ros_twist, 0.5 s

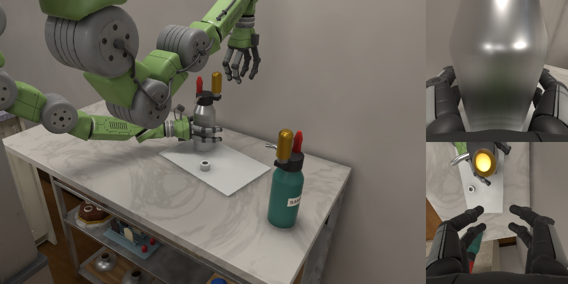R 614 -203 1225, 0 0 -100, 98 -19 0, 44, tips 18 -30 146, 18 30 147, -18 30 146, -18 -30 146. L 635 -100 1011, 68 -73 0, -73 -68 0, 113, tips 19 64 146, 18 -65 146, -18 -65 147, -18 65 147. Base. Camera -293 -674 1556, 74 46 -49, 54 -84 2

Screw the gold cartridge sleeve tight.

right_twist: {linear: {x: 0.070, y: -0.130, z: -0.059}, angular: {x: 0.00, y: 0.00, z: -0.25}}
right_gripper: {position: 0.044}
right_thumb: {thumb_x: 0.000, thumb_y: 0.000, thumb_z: 0.000}
right_index: {index_x: 0.000, index_y: 0.000, index_z: 0.000}
right_middle: {middle_x: 0.000, middle_y: 0.000, middle_z: 0.000}
right_ring: {ring_x: 0.000, ring_y: 0.000, ring_z: 0.000}
left_twist: {linear: {x: -0.009, y: 0.008, z: 0.000}, angular: {x: 0.00, y: 0.00, z: 0.00}}
left_gripper: {position: 0.113}
left_thumb: {thumb_x: 0.000, thumb_y: 0.000, thumb_z: 0.000}
left_index: {index_x: 0.000, index_y: 0.000, index_z: 0.000}
left_middle: {middle_x: 0.000, middle_y: 0.000, middle_z: 0.000}
left_ring: {ring_x: 0.000, ring_y: 0.000, ring_z: 0.000}
cmd_vel: {linear: {x: 0.000, y: 0.000}, angular: {z: 0.000}}
